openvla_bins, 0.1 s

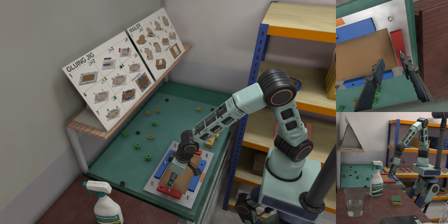R 20 306 1099, -22 70 68, -43 56 -71, 42. Base. Camera 1010, -3 -79 -62

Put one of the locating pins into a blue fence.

140 117 139 127 131 127 77 128 128 128
